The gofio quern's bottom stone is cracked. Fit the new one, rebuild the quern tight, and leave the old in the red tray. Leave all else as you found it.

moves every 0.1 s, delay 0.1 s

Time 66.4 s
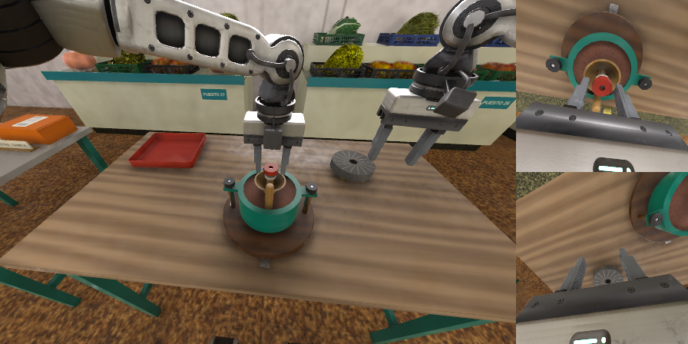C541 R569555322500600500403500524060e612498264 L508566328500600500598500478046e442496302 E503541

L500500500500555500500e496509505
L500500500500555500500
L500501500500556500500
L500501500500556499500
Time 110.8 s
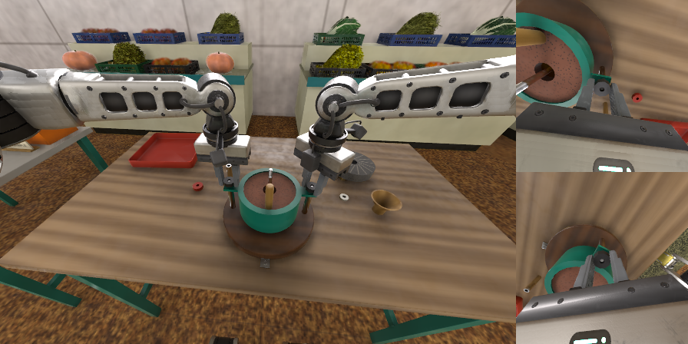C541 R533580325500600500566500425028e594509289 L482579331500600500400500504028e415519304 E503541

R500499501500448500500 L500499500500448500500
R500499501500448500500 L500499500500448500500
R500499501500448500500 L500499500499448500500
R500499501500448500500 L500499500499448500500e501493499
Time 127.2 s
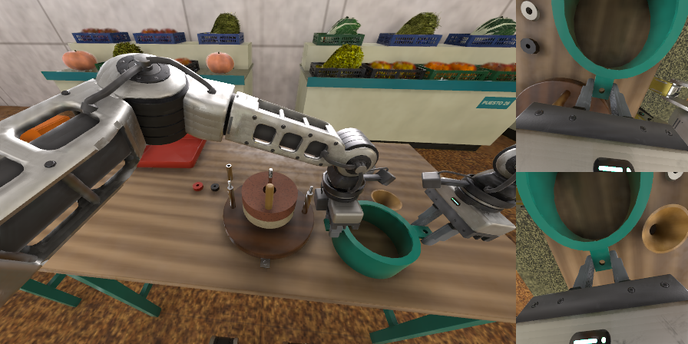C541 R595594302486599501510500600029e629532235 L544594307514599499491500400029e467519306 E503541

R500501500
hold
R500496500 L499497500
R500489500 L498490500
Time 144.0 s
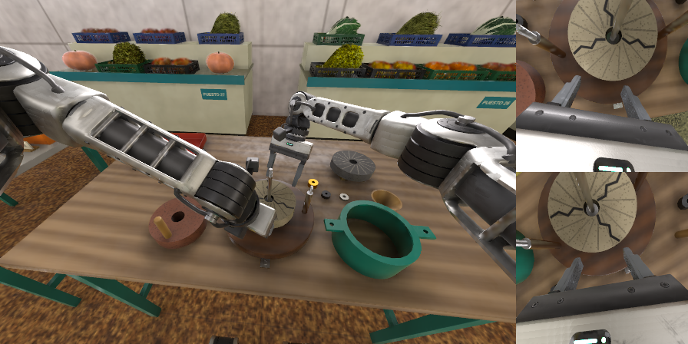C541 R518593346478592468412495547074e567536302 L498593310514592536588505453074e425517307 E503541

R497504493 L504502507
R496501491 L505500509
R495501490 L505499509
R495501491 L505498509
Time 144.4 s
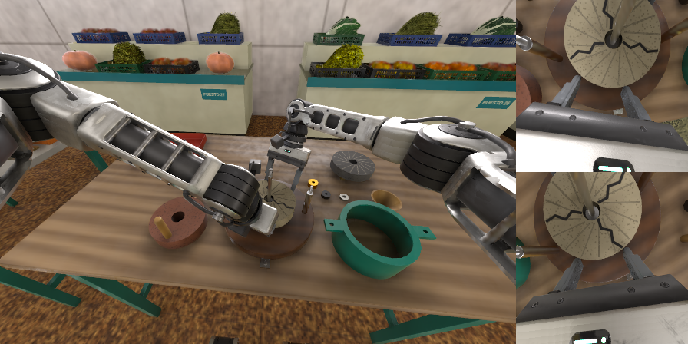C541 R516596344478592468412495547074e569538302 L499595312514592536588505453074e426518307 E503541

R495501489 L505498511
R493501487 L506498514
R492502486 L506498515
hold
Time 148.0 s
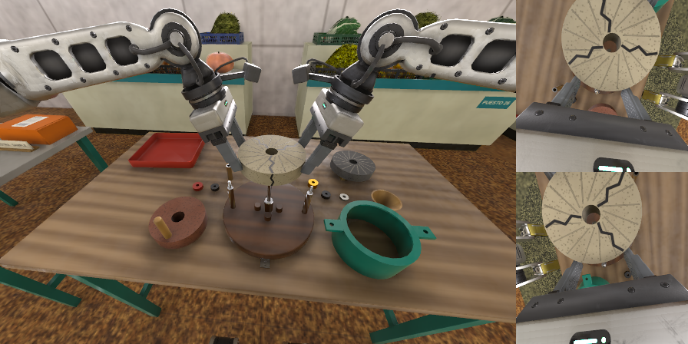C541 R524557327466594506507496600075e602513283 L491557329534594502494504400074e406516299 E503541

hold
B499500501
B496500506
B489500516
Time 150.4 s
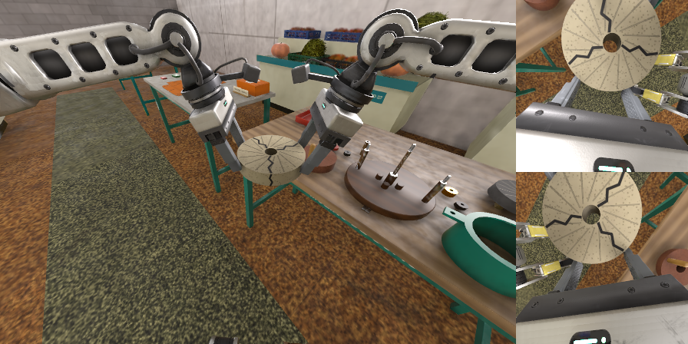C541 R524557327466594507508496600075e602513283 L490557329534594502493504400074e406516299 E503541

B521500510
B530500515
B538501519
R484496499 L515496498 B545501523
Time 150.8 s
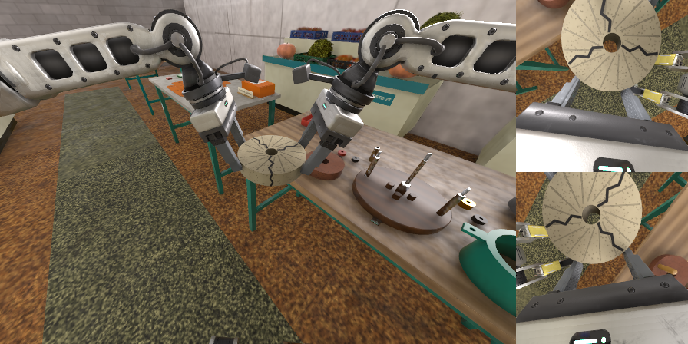C541 R524557327466594507508496600075e603513280 L491557329534594502493504400074e407516298 E503541

R483496499 B551501527
B557502530
B562502532
B566502534
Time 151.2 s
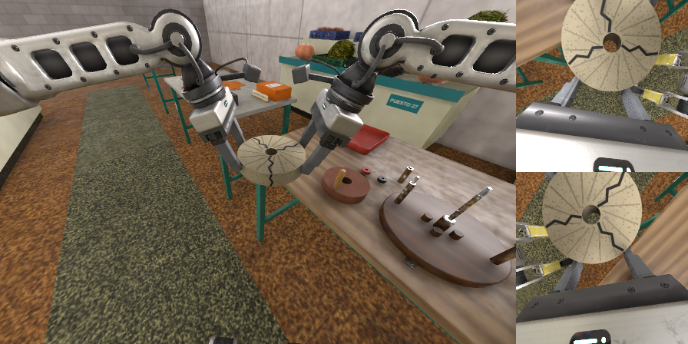C541 R524557327466594507508496600075e603513279 L490557329534594502493504400074e407516297 E503541

L515496498 B568502536
B569502536
B569502536
L515496497 B568503535
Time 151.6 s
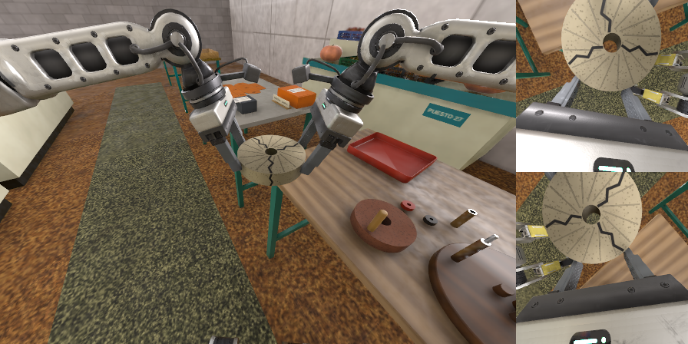C541 R524557327466594507508496600075e603513278 L490557329534594502493504400074e407516296 E503541

B565503533
B561502531
B556501529
B550501526
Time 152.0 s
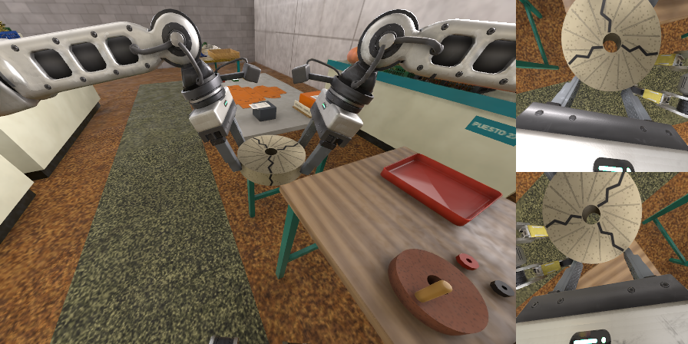C541 R524557327466594507508496600075e603513279 L490557329534594502493504400074e407516297 E503541

B543501522
B535501519
R485495497 L516495496 B527500514
B518500510
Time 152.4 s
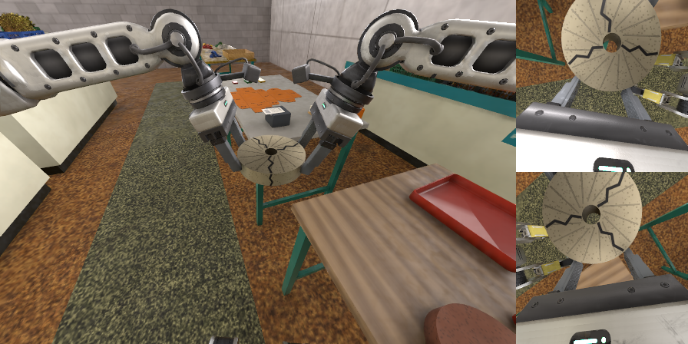C541 R524557327466594506508496600075e603513281 L490557329534594501493504400074e407516298 E503541

B509500505
B503500498
B502500488
B505500477
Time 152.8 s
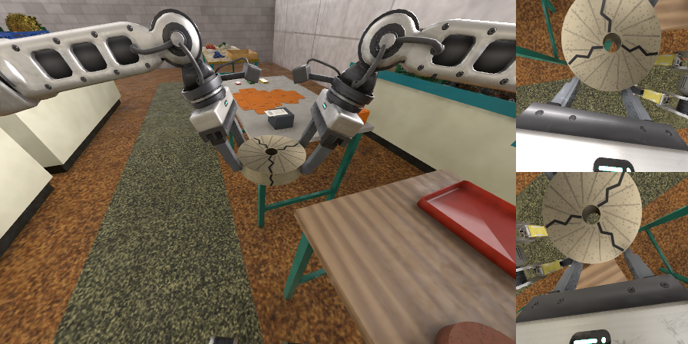C541 R524557327466594507508496600075e602513284 L491557329534594502493504400074e406516299 E504541

B508500466
R485496499 L516496498 B511499455
L517496498 B513499446
R486496498501499506500 B514499438
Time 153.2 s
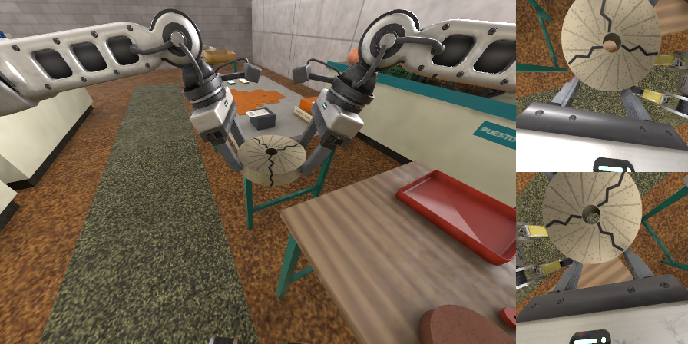C541 R524557327466594507508496600075e601513284 L491557329534594502493504400074e405516296 E504541

B515499432
B517499427
B518499423
B518499422
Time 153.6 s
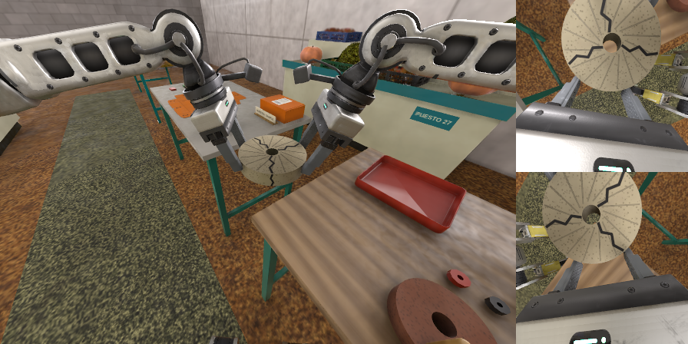C541 R525557327466594507508496600075e601513285 L491557329534594501493504400074e405516295 E503541

L516496497 B517499423
B516499425
R484495498 B516499428
B515499433
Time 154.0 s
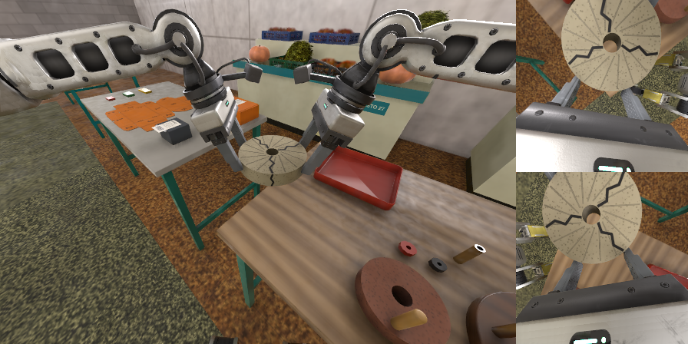C541 R525557327466594507508496600075e601513285 L491557329534594501493504400074e405516296 E503541

B514499440
B512499449
L514495497 B509500459
B507500469
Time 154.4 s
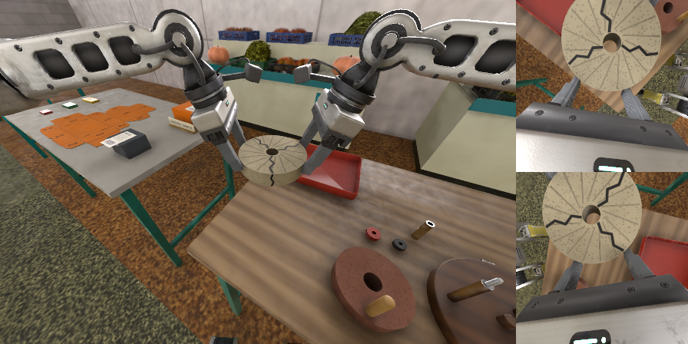C541 R525557327466594507508496600075e602513284 L491557329534594501493504400074e406516297 E503541

R483495498 B504500480
R483496499
L514496497 B500500498
B501500499
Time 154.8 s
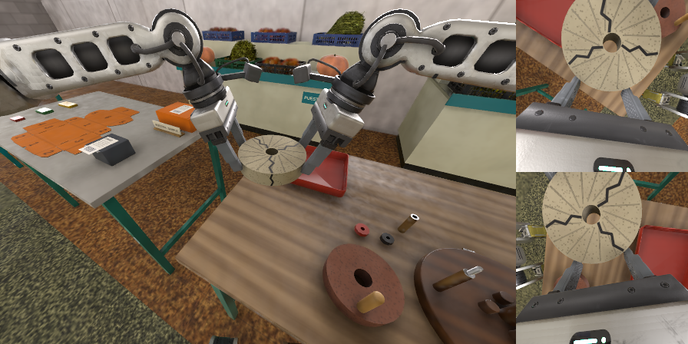C541 R524557327465594507508496600075e603513283 L491557329534594501493504400074e407516299 E503541

B501500497
R484496499 B501500495
B502500493
B502500492
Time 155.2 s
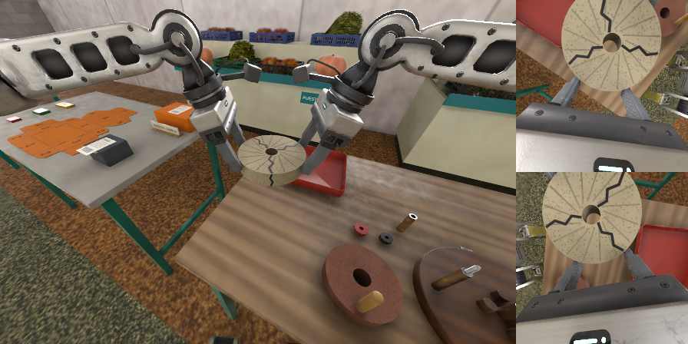C541 R524557327466594507508496600075e603513283 L491557329534594502493504400074e407516299 E503541

B502500490
B502500489
B503500488
B503500487
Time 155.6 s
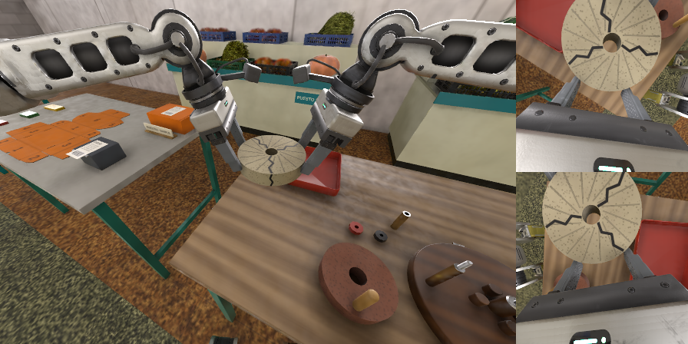C541 R524557327466594507508496600075e602513283 L491557329534594502493504400074e406516298 E503541

B503500486
B503500486
B504500485
B504500484
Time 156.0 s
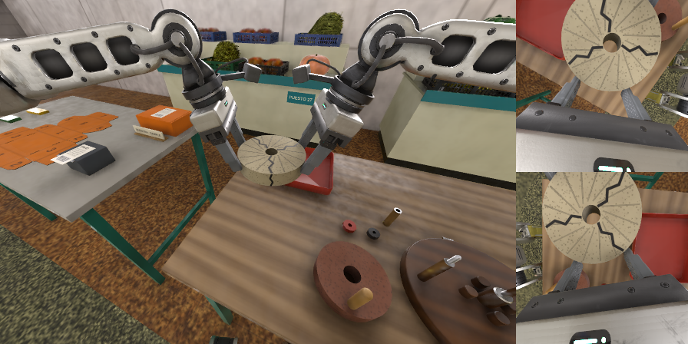C541 R524557327466594507508496600075e602513283 L491557329534594502493504400074e406516298 E503541

B504500483
B504500482
B504500482
B504500483
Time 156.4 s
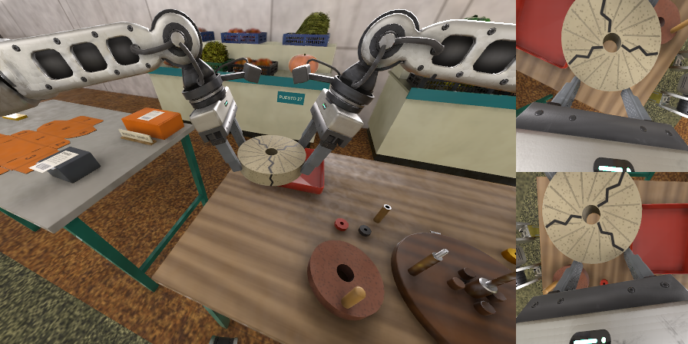C541 R524557327466594507508496600075e602513284 L491557329534594502493504400074e406516298 E503541

B504500483
B504500482
B504500482
B504499483
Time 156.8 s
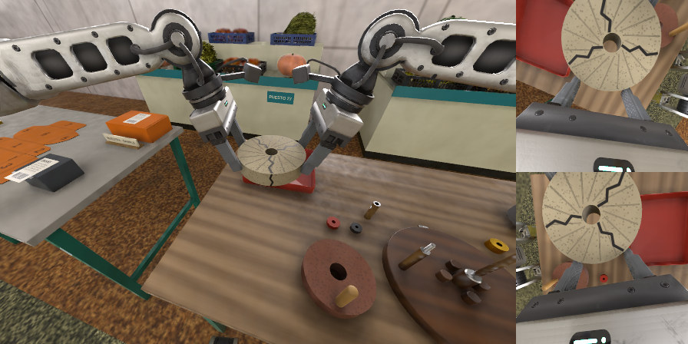C541 R524557327466594507508496600075e602513284 L491557329534594502493504400074e406516298 E503541

B503499484
B503500485
B503501486
B503500486
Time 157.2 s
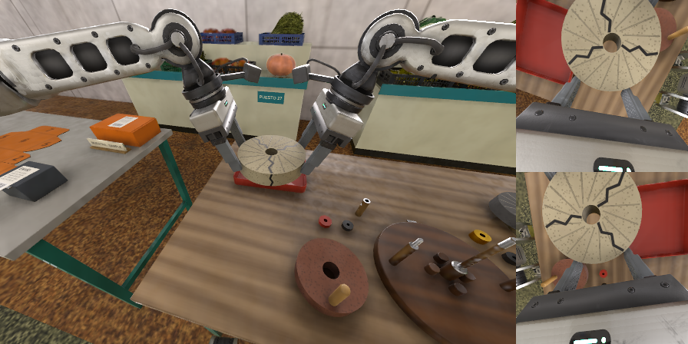C541 R524557327466594507508496600075e602513283 L491557329534594502493504400074e407516299 E503541

B503500487
B503500488
B503500489
B502500491
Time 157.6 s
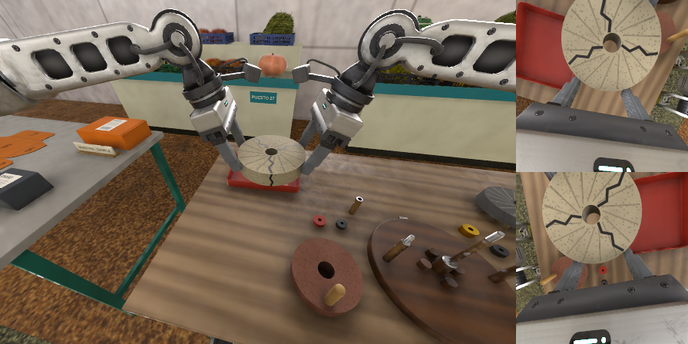C541 R524557327466594507508496600075e602513283 L491557329534594502493504400074e406516298 E503541

B502500492
B501500494
B501500495
B501500496
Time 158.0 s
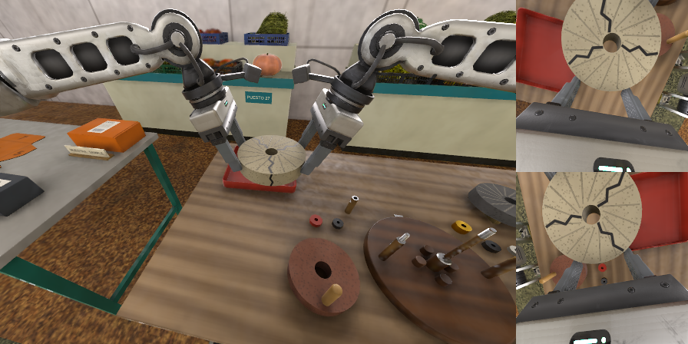C541 R524557327466594507508496600075e602513283 L491557329534594502493504400074e407516299 E503541

hold
hold
hold
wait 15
R484488498 L515488497
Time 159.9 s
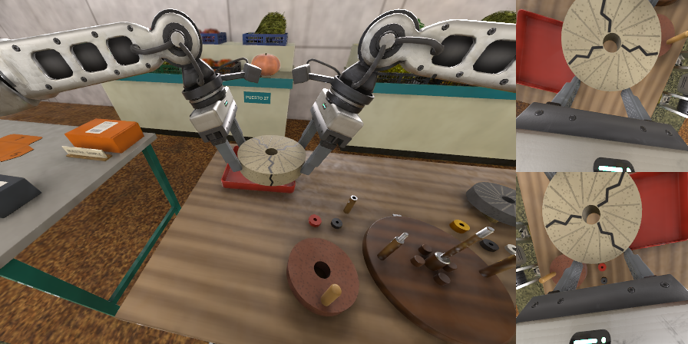C541 R524557327466594507508496600075e603513283 L491557329534594502493504400074e407516299 E503541

R484480499 L515481498
R484480504 L515480503
R483486510 L514487509
R482501519 L514501519
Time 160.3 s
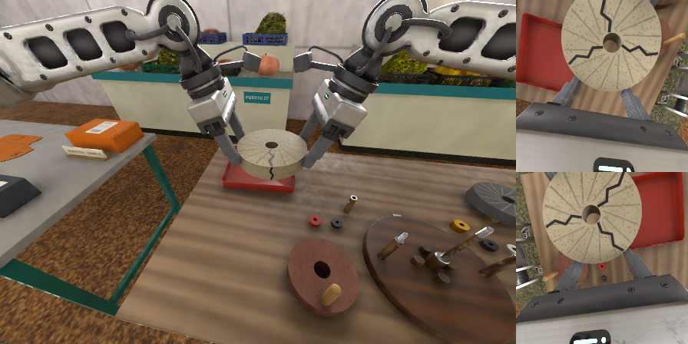C541 R524553327466594507508496600075e602511283 L491553330534594501493504400074e408514299 E503541

R482515527 L513515527
R481525534 L512525533501501494500
R480529538 L512528537
R480531538502499505500 L512530538501501494500
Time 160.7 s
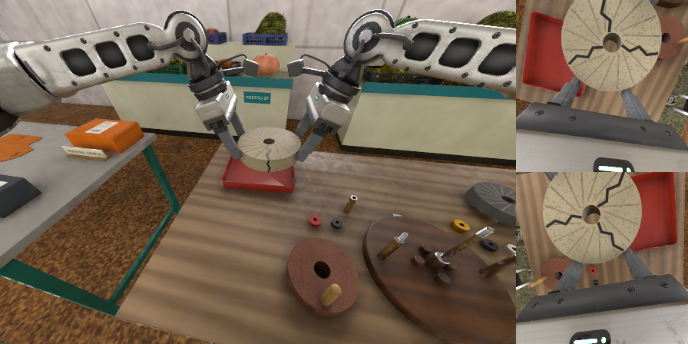C541 R523559339465594507508496600075e596515288 L490559342535594501493504400074e411518302 E503541

R481531538 L512530538
R481530539501499505500 L512530538
R480530539 L512529538501501495500
R480530539501500505500 L512530538
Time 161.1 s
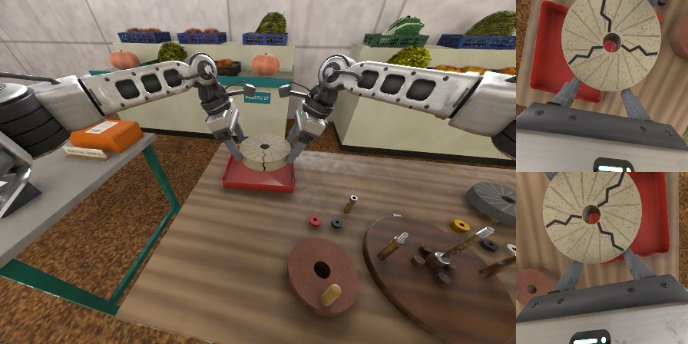C541 R522574357465594507509496600075e586523296 L488574360535593501492504400074e419527306 E503541

R481530537 L513530537501501495500
R482529530 L513529530
R482529522 L514529521501501495500
R483532511 L514532510
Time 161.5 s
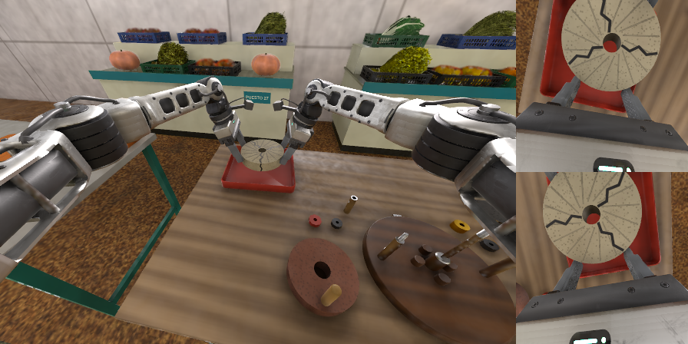C541 R521588373465593507510496599075e568533302 L487588376536593500491504400074e436535310 E503541

R484535502 L515535501
R484528499 L516527498
R484516498 L516516498
R484505498 L516505497
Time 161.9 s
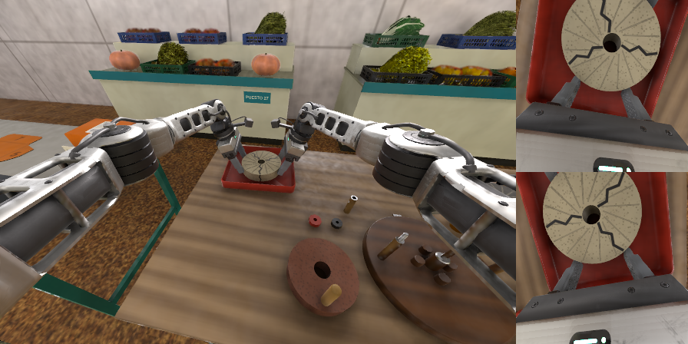C541 R520603376465593507510496599075e558542303 L487603379536593501491504400074e445542310 E503541

R484500498 L516500497
hold
hold
R489499498501499504513 L510500498500501496514
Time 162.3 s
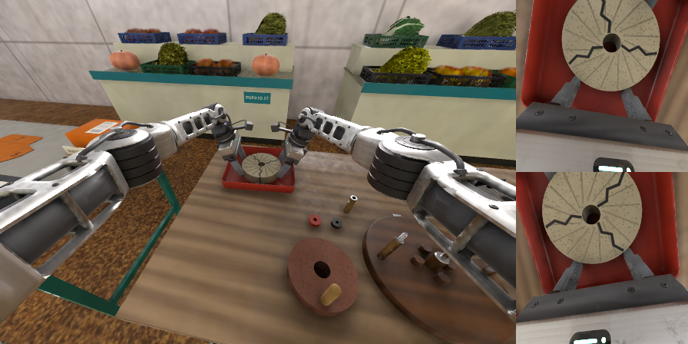C541 R520605376465593508510495599075e557543303 L487605379537593501491505400074e446543310 E503541

R495499497 L505500499
R503499498 L495501500
R511498500 L490499500
R508492500 L493492501
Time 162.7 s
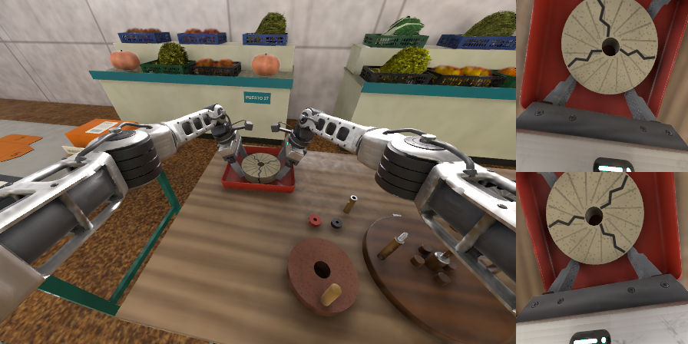C541 R520605375462592508509495599088e561543303 L487605379539592501490505401088e445544310 E503541

R503482500 L497483501
R500470500 L499470500
R499461498500500500486 L498461499500500500486
R498455496 L494455497501500500500
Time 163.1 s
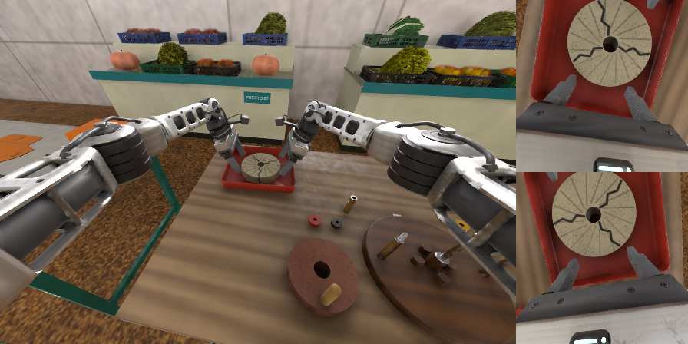C541 R522598375461592508509495599088e565539302 L485598379540592501490505401088e440540310 E503541

R497453494501501500500 L490453495501501500500
R495453493 L487452494501501500500
R495454492501501500500e510473496 L488453494502501500500
R495456493502501500500e507472496 L489456495
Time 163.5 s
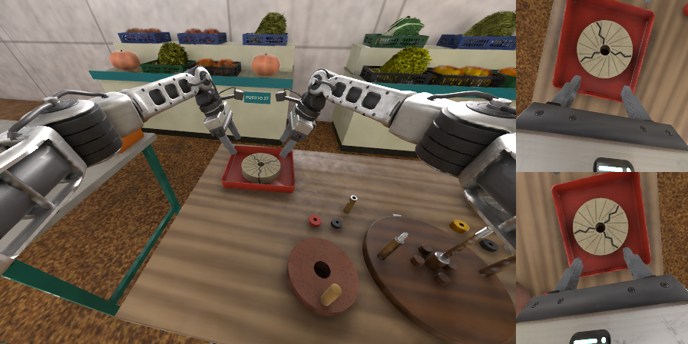C541 R521580374462592510510493599074e571529302 L482580378540592502490506401074e431531310 E503541

R496460493e504476496 L489461496501501499500
R497471495501501500500e502485498 L492471497
R498481497 L495481498
R499491499 L498491499
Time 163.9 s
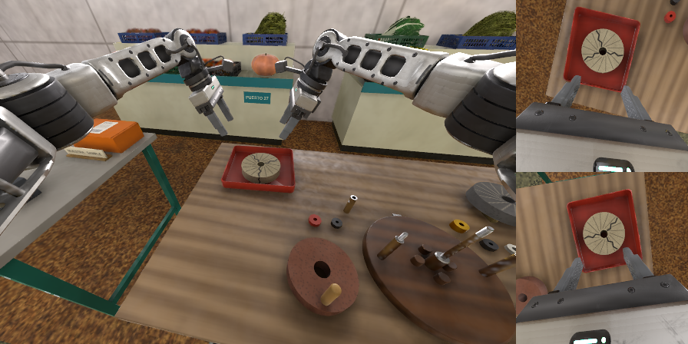C541 R519561370462592513512491599074e574519300 L477561376540591504489509401074e426523308 E503541

hold
hold
hold
hold
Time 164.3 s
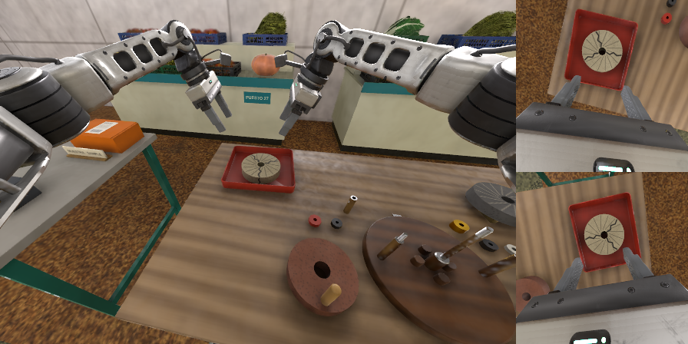C541 R518559370462592513512491599074e573518300 L476559375540591503489509401074e426522308 E503541

hold
hold
R500501501
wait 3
B500500502
B499500508
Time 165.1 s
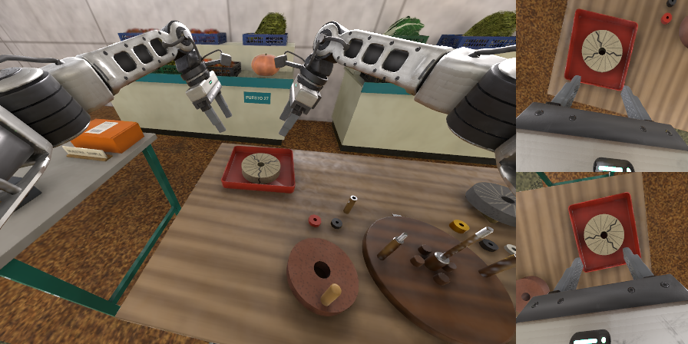C541 R518559370462592513512491599074e573518300 L476559375540591503489509401074e426522308 E503541

B497500516
B495500525
R498499500 L499499499 B493500533
B492500541
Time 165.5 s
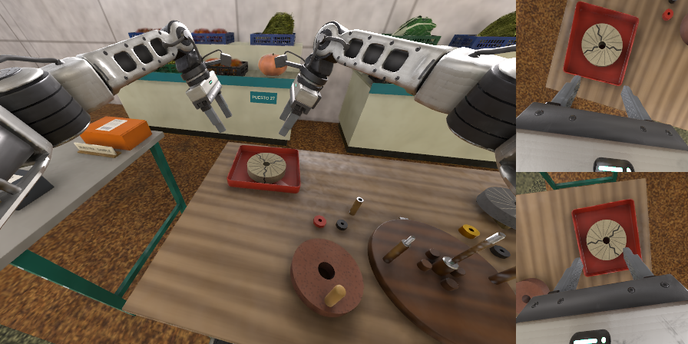C541 R518559370462591513512491599074e573518300 L476559375540591503489509401074e426522308 E503541

L499500500 B491499548
L499500500 B490499555
R500500500 B488499562
B487500567
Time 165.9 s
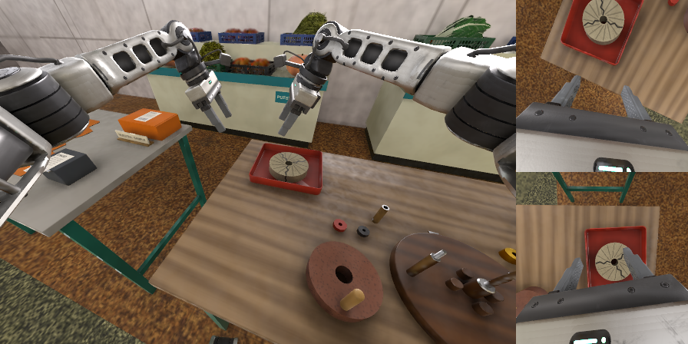C541 R518559370462592513512491599074e572518300 L476559375540591503489509401074e426522308 E503541

B486499571
L499500500 B486499575
R500500500 B486499579
B485499581
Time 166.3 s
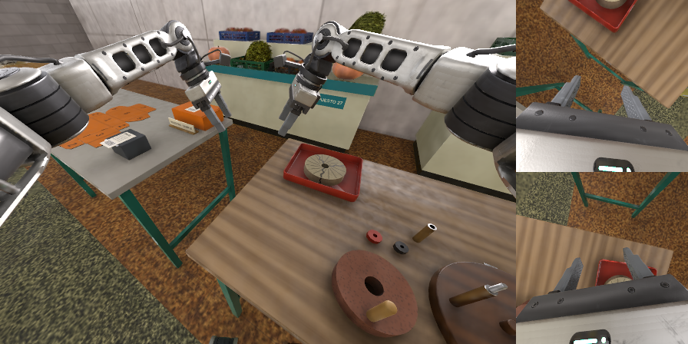C541 R518559370462592513512491599074e572518300 L476559375540591503489509401074e426522308 E503541

B484499581
R500500499 B484499581
B485499581
B485499580
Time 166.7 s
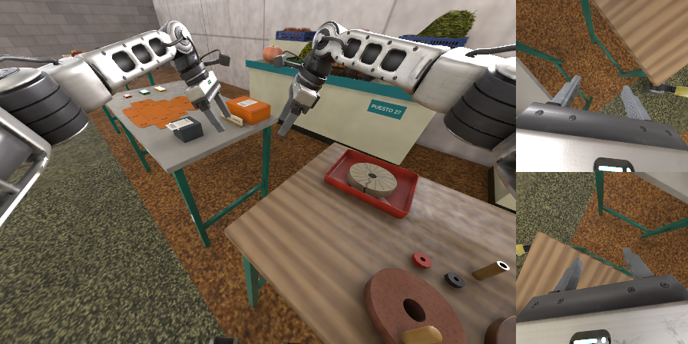C541 R518559370462592513512491599074e572518300 L476559375540591503489509401074e426522308 E503541

B486499577
B486499574
B487499570
B488499565
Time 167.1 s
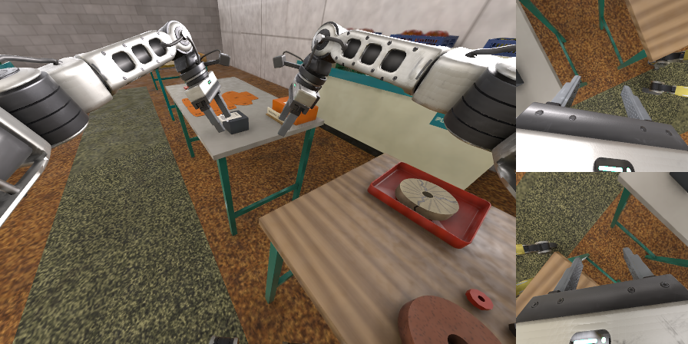C541 R518559370462592513512491599074e572518300 L476559375540591503489509401074e426522308 E503541

R501500500 L501500500 B489499559
B490499552
B491500545
R501500500 L501500500 B493500538
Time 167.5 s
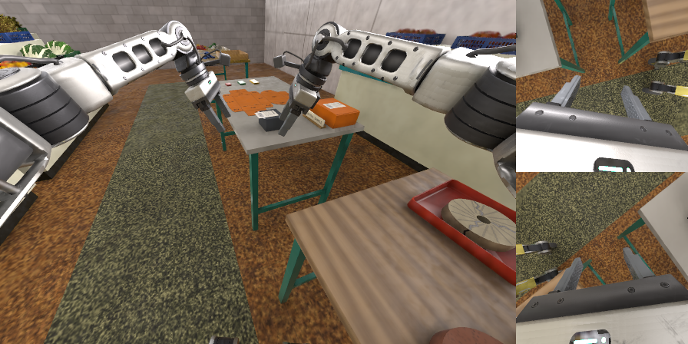C541 R518559370462592513512491599074e573518300 L476559375540591503489509401074e426522308 E503541

B494500530
B496500521
B498500513
R502500500 L502500500 B499500505
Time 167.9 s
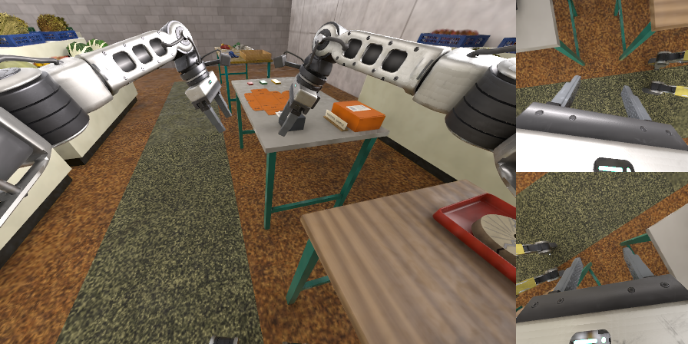C541 R518559370462592513512491599074e573518300 L476559375540591503489509401074e426522308 E503541

B495500498
B489500493
B481500490
R499499499 B473500486
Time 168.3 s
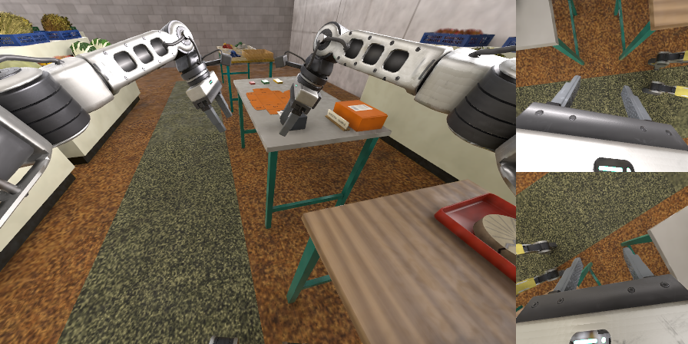C541 R519559370462592513512491599074e573518300 L476559375540591503489508401074e426522308 E503541

B465501482
B458501479
R501499499 B453501476
B448501473
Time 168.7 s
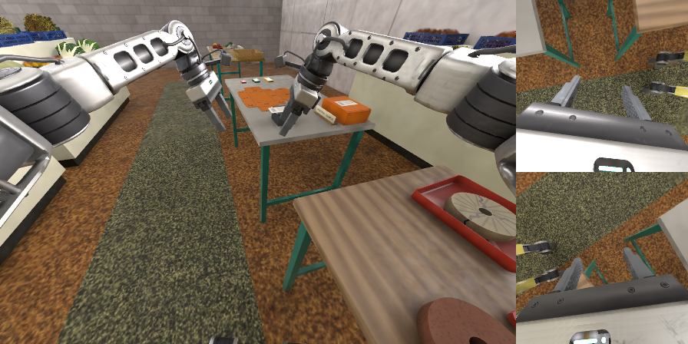C541 R518559370462592513512491599074e573518300 L476559375540591503489509401074e426522308 E503541

L501500500 B442502470
B438502468
L500499499501501500500 B435502466
B432502464
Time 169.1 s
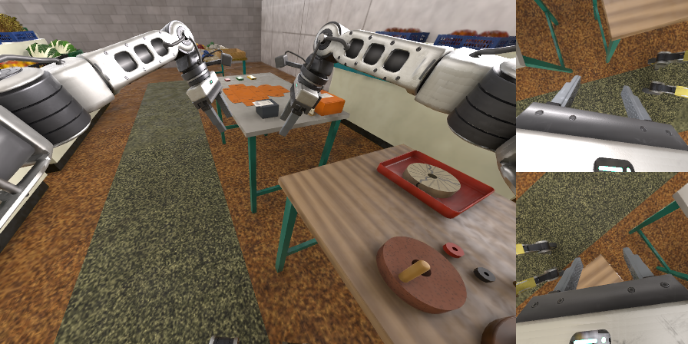C541 R519559370462591513512491599074e574518295 L477559375540591503489508401074e427522305 E503541

B430502463
B429502463
B429503463
B430503463
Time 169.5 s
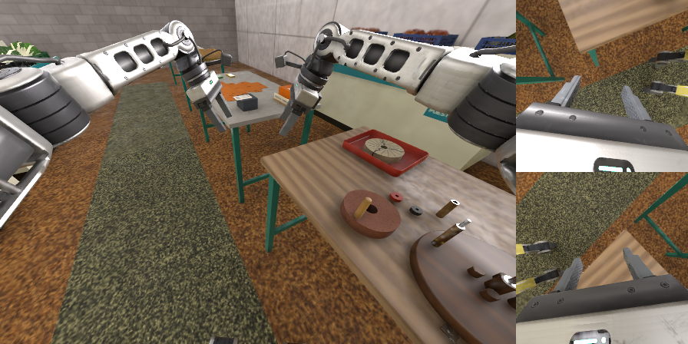C541 R519559370462591513512491599074e574518295 L477559375540591504488509401074e427522305 E503541

B431502464
B433502465
B436502467
B441502469
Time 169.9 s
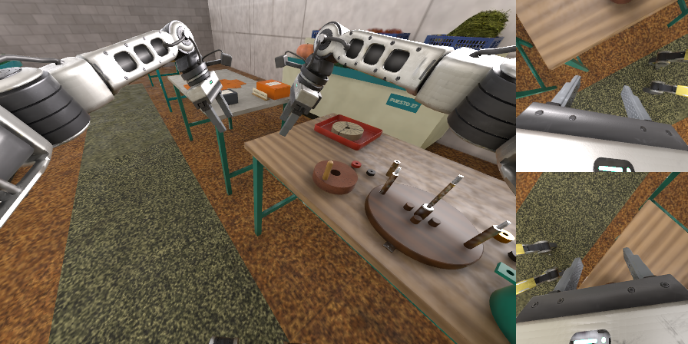C541 R519559370462591513512491599074e573518300 L477559375540592504488509401074e426522308 E503541

B446501472
B451501474
B456501477
B463501480
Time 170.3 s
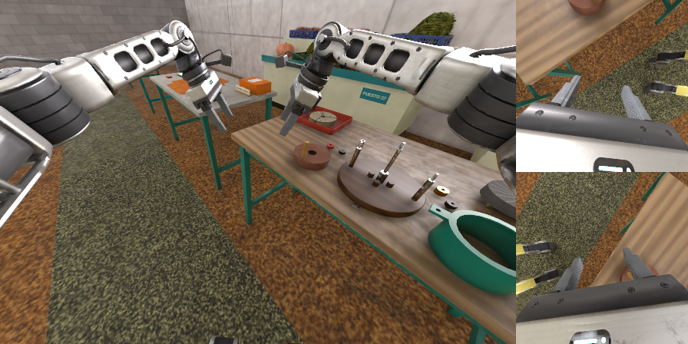C541 R519559370462591513512491599074e573518300 L477559375540592504488509401074e426522308 E503541

B470501484
R499501501 L499501501 B477500488
B484500492
B492500496
